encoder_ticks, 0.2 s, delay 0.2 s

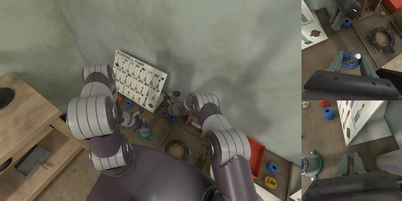R joints -30 71 21 67 104 25 35, 477 155 71, 16 57 -81, 97 -26 1, 18. L joints 35 13 79 94 103 36 -10, 307 207 138, 37 -44 -81, -76 -65 1, 51. Torso joints 818. Base. Head 24 56. Camera 7 31 922, 51 23 -83, 41 -91 0
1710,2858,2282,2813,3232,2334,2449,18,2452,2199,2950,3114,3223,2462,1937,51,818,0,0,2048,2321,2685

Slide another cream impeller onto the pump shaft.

1711,2858,2282,2813,3232,2334,2449,12,2452,2222,2963,3084,3232,2464,1926,47,818,0,0,2048,2321,2685
